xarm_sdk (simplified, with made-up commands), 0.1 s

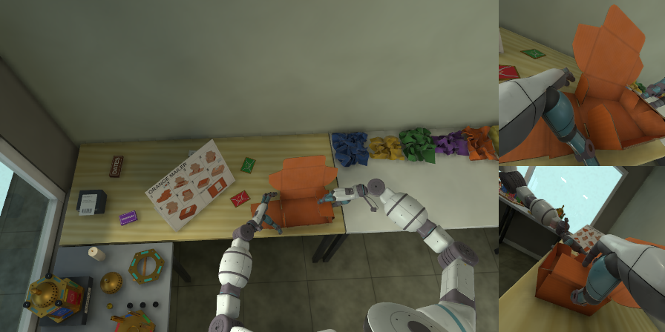R 730 -102 892, 9 52 -85, 17 84 52, 45, tips 21 14 153, 21 102 155, 9 56 80. L 754 133 824, -6 -86 -50, -99 9 -5, 119, tips 22 45 130, 30 -160 130, 6 -160 132. Base. Camera 130 401 2578, 47 -8 -88, -20 -98 -1
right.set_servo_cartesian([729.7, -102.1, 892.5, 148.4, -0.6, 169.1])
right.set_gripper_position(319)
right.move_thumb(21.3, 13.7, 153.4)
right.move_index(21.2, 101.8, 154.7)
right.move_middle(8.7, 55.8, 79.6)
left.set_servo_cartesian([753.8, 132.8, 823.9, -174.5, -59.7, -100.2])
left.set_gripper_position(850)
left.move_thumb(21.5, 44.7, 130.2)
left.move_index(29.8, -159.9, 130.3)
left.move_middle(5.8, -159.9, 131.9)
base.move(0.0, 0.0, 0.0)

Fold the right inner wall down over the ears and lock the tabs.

right.set_servo_cartesian([729.7, -102.4, 888.3, 148.6, -0.7, 169.2])
right.set_gripper_position(208)
right.move_thumb(21.1, 18.3, 153.3)
right.move_index(22.3, 92.5, 153.9)
right.move_middle(8.7, 55.8, 79.7)
left.set_servo_cartesian([754.1, 122.1, 817.4, -174.6, -59.6, -100.0])
left.move_thumb(21.6, 44.4, 130.2)
left.move_index(29.9, -160.0, 130.2)
left.move_middle(5.8, -160.1, 131.8)
base.move(-0.1, 0.0, 0.0)
